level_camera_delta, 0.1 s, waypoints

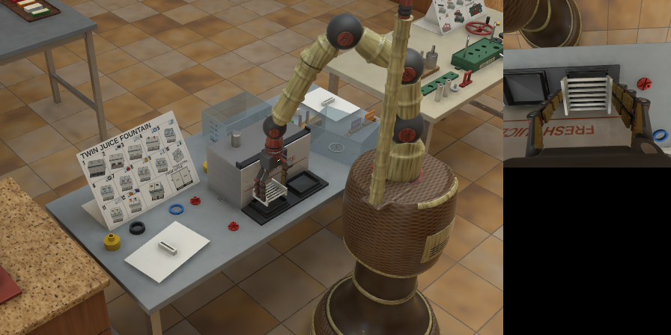R 88 1524 1863, -1 100 0, -74 0 -67, 99. Base. Camera 1616, 1 61 79, 100 -1 0

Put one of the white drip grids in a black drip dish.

R498507500500500500490 B500500500
